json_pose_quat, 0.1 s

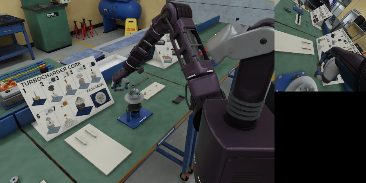R 390 -466 189, 0 0 -100, 97 23 0, 3, tips 15 27 90, 15 50 92, 5 37 57, -8 35 50, -18 34 46. Base. Camera 252 360 716, 6 -84 -54, -100 -5 -3
{"arm": {"position": [0.390, -0.466, 0.189], "rotation": [0.002, 0.621, 0.784, 0.000], "gripper": 0.003, "thumb": [0.015, 0.027, 0.090], "index": [0.015, 0.050, 0.092], "middle": [0.005, 0.037, 0.057], "ring": [-0.008, 0.035, 0.050], "little": [-0.018, 0.034, 0.046]}, "base": [0.000, 0.000, 0.000]}

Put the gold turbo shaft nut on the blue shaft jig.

{"arm": {"position": [0.366, -0.481, 0.194], "rotation": [0.002, 0.554, 0.832, 0.000], "gripper": 0.000, "thumb": [0.015, 0.029, 0.089], "index": [0.016, 0.047, 0.091]}}
